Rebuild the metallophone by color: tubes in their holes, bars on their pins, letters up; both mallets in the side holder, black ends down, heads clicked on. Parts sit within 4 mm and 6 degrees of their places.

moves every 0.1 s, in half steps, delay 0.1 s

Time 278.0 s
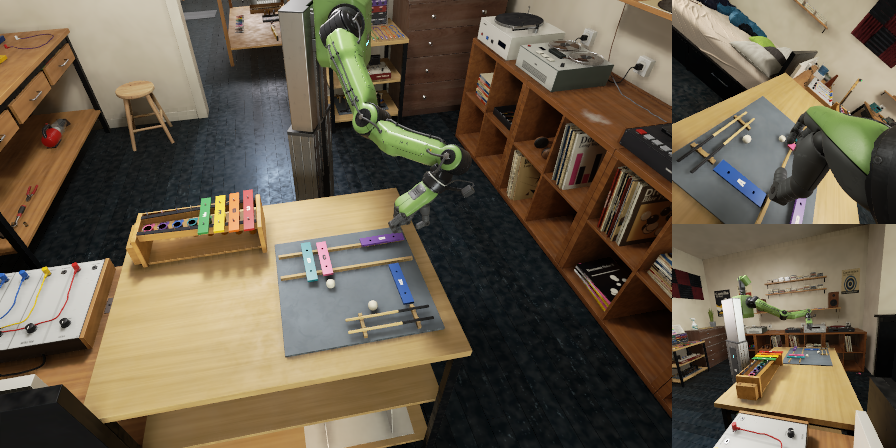C543 R541693448496600499406496468025t516519607i516575607m506543574r490540566e519647514

R500540500e500540500
R500538500e500540500
R500540500e500542500
R500542500e500544500
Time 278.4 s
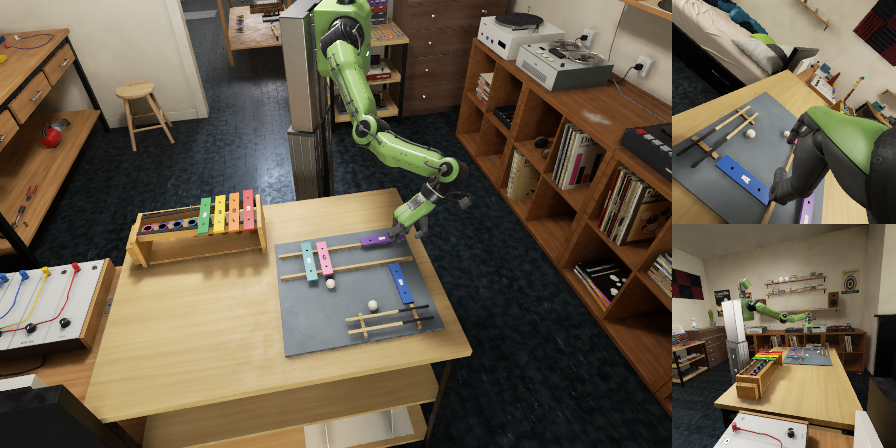C543 R540702448496600499406496468025t516519607i516575607m506543574r490540566e519656514

R500544500e500544500
R500544500e500544500
R501542502e500542500
R501538502e500540500
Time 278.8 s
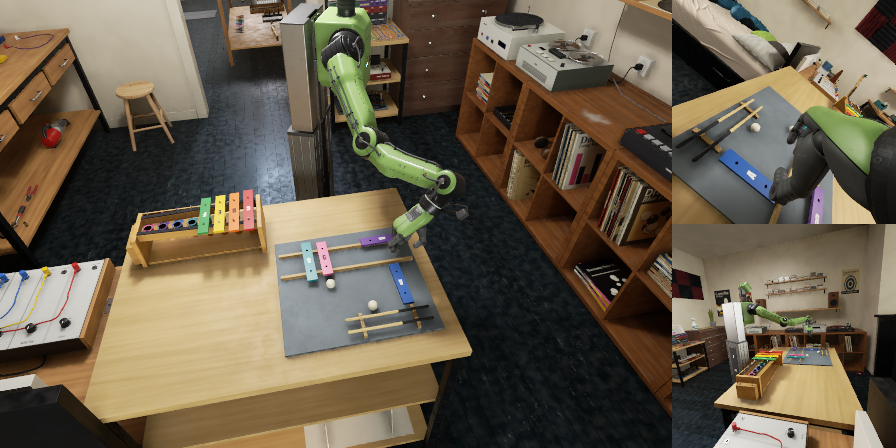C543 R540712448496600499406496468025t516519607i516575607m506543574r490540566e519666514

R500538500e500540500
R500540500e500542500
R500542500e500542500
R500542500e500542500
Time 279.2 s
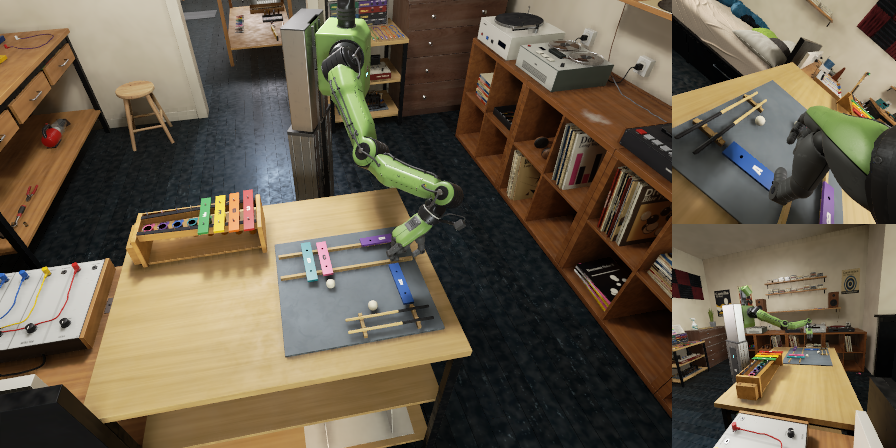C543 R540720448496600499406496468025t516519607i516575607m506543574r490540566e519675514

R500542500e500542500
R500540500e500542500
R500536500e500540500
R500526500e499536498
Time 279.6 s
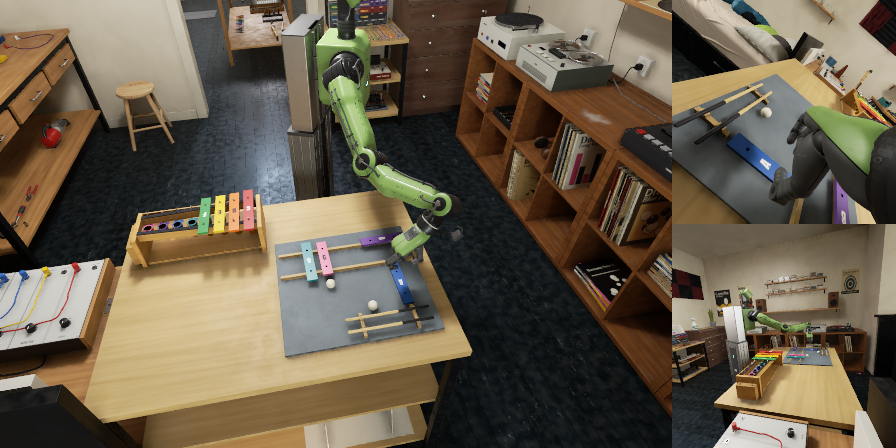C543 R540730448496600499406496468025t516519607i516575607m506543574r490540566e519684514

R501516502e499524498
R501508502e500510500
R500502500
hold
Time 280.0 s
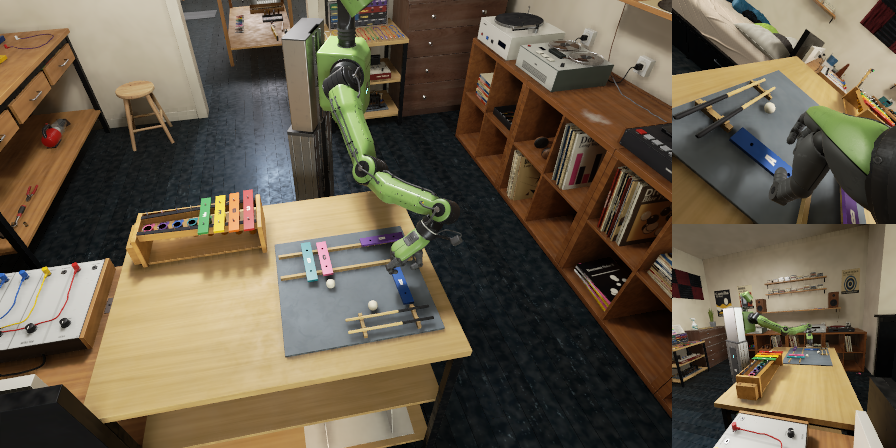C543 R540733448495600499406495468025t516519607i516575607m506543574r490540566e519689514

hold
R497516497501508497500
R493528494500516496500
R492532492499518494500
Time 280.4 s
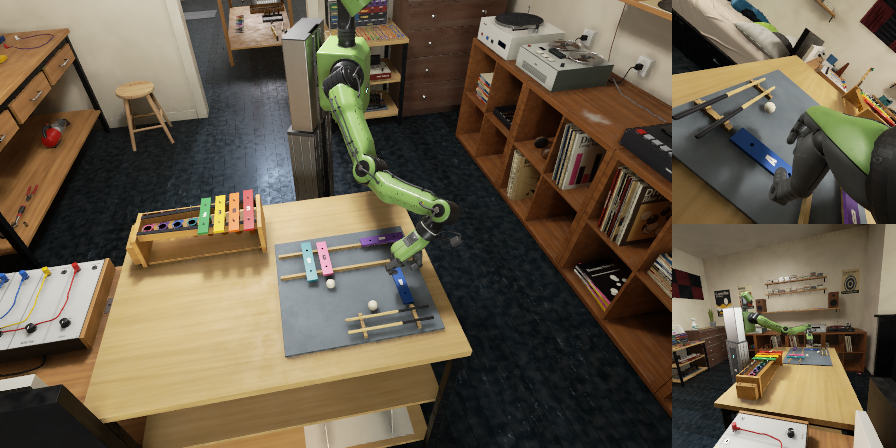C543 R540735448496600499405496470025t516519607i516575607m506543574r490540566e520689514

R493528494499516494500
R495518498500510496500
hold
R500500500
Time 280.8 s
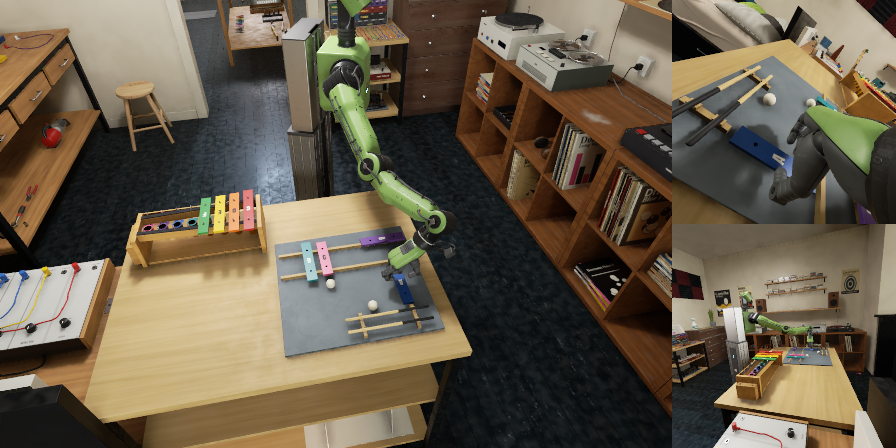C543 R539741447500600500402500481025t516519607i516575607m506543574r490540566e523686514

hold
R500502500
R499510498
R497520499
R497524499499500498500
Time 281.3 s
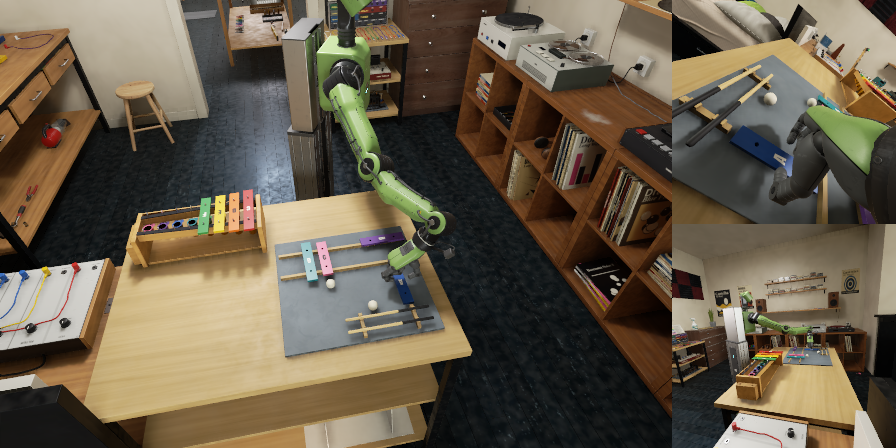C543 R539741446501600500402501481025t516519607i516575607m506543574r490540566e523686514

R500522500
R503512501
R501504502
hold
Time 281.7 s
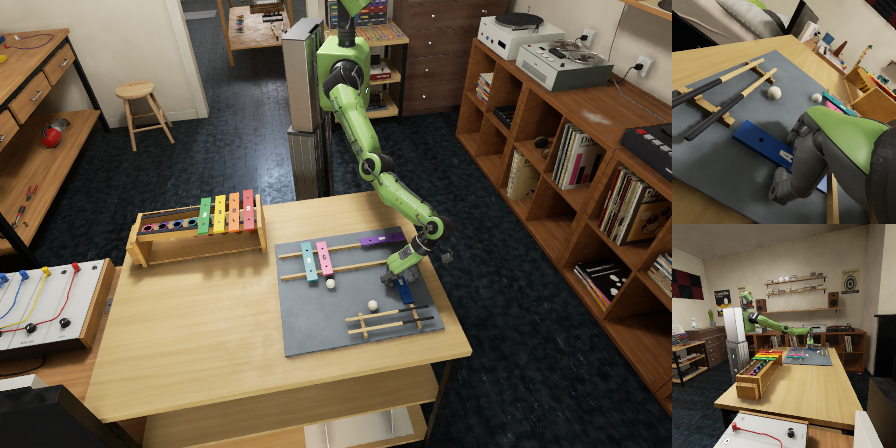C543 R539746446502600499402501480025t516519607i516575607m506543574r490540566e524687515

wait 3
Ri500501501
hold
hold
Rt500505499i500495500
hold
hold
Ri501495500
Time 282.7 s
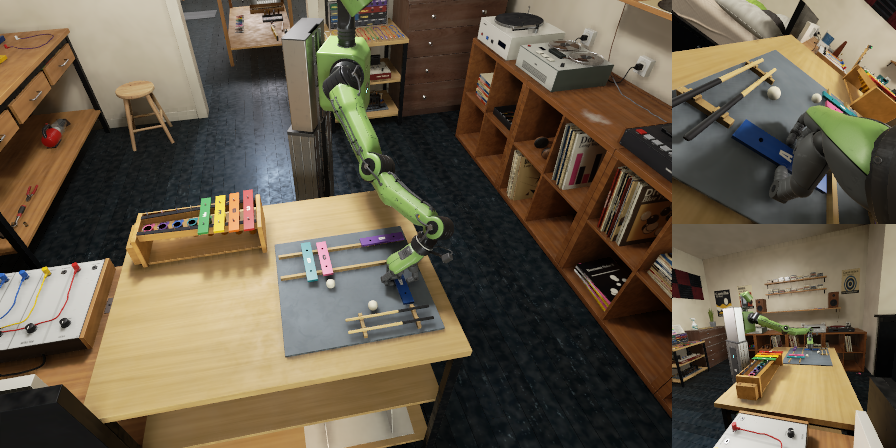C543 R538746446501600499402501481020t516522606i517571608m506543574r490540566e524687515

R503500501i501495500
Rt501502500
Ri500497499r500500499
Rt501512497i502489495m500500497r500500497
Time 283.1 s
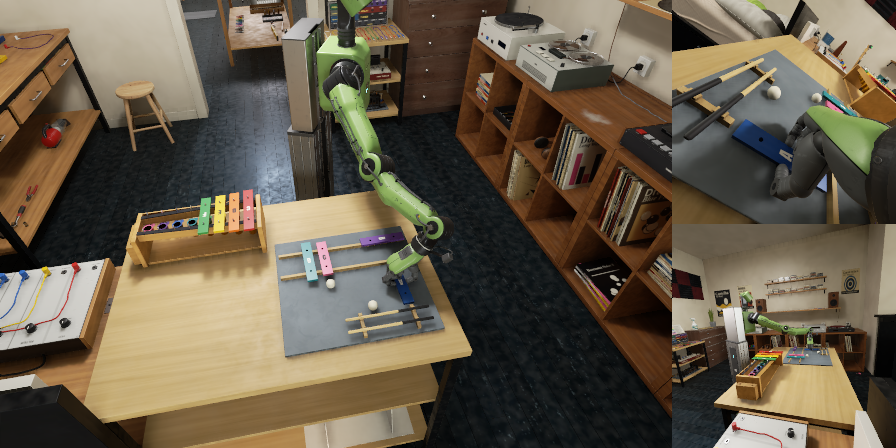C543 R539746447501600499402501481017t516523606i518567608m506543574r490540566e524687515

Rt502520492i504482490
Rm500500497r500500497
R500494500t501520492i502481490m500500497r500500497
R500480500501500502500t501518493i498482491m500500497
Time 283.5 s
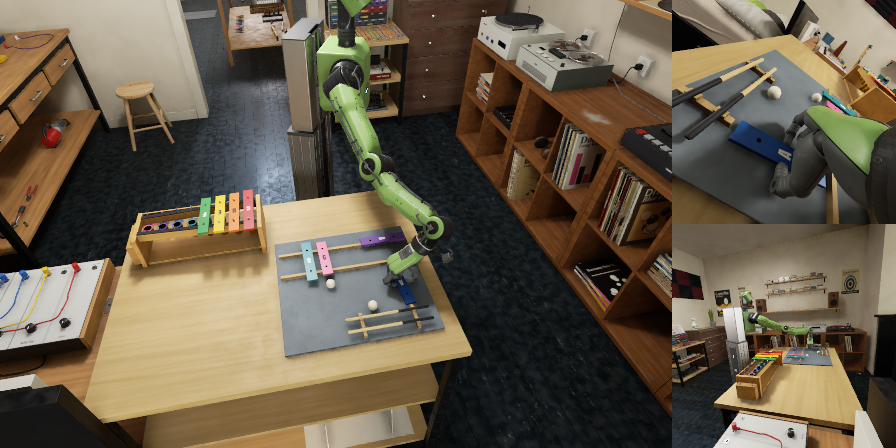C543 R539746447502600499402501481015t517525606i523567608m506543572r490540563e524687515

R507464501501494502500t501516494i498484492m500500497r500500497
R519452505501486502500t502515494i502484493m500500497r500500497
R530458509503478501500t502514494i503486494m500500497
R538474512503472501500t501513494i502487494m500500497r500501497
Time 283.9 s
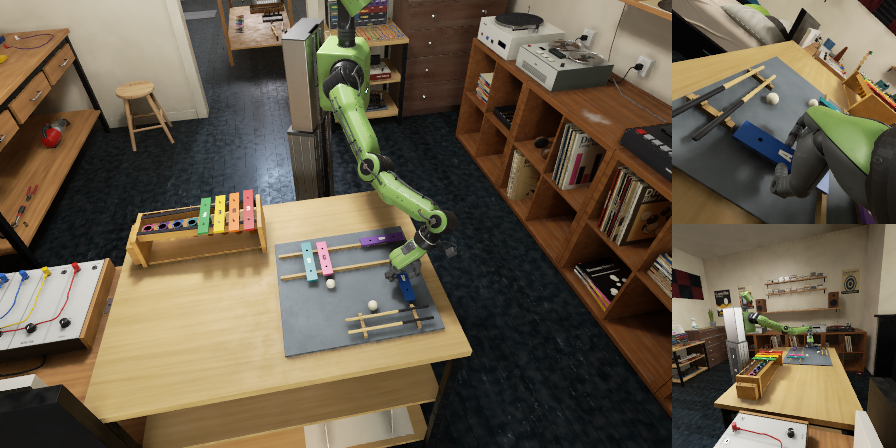C543 R541739447500600500403500476015t517525607i517567608m506543568r490540560e523687514

R543488514502468499500t500511495i502488495m500500497
R546494515502466499500t500510495i502489495
R546496515502464499500t500510496i502490496m500501498r500501499
R544496516502466499500t500509496
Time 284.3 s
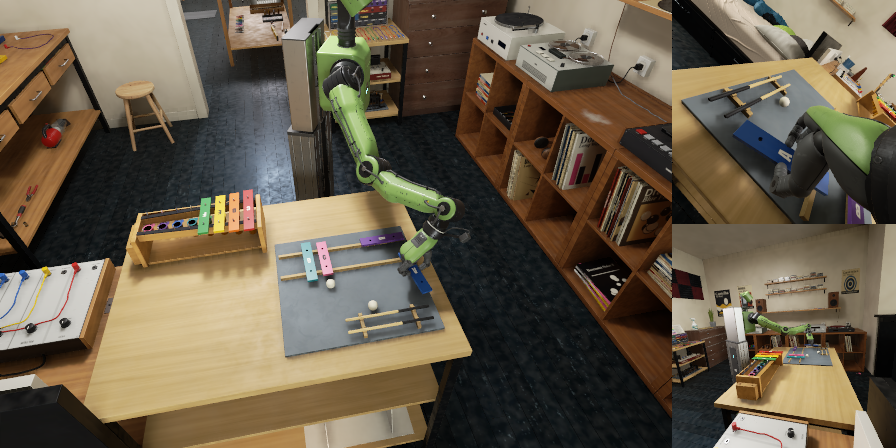C543 R550735450500600502411501454015t518525607i517567608m506543564r490541557e522691516

R544496516502466499500i501491496m500501499r500502499
R544496516501466497500m500501499
R543496518499466498500
R541496519499466498500
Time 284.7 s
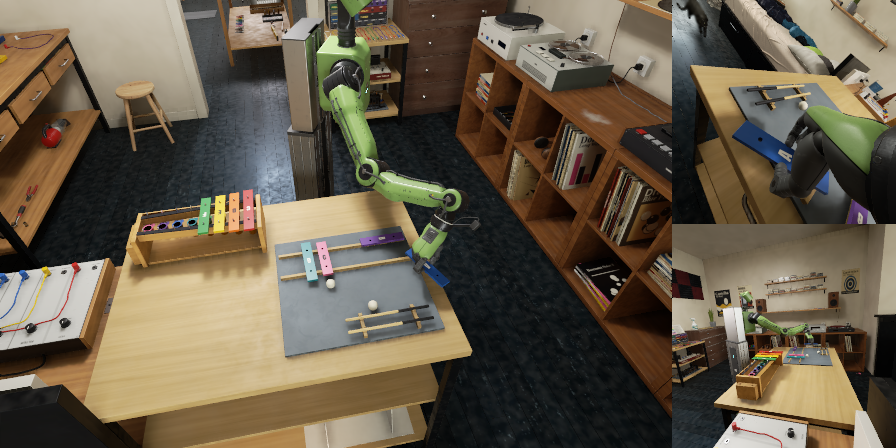C543 R559735453500600503426502433016t518525607i517567608m506545563r490543556e522694518

R541496519500468500500
R536498517500472500500
R525498513500480500500
R511498506
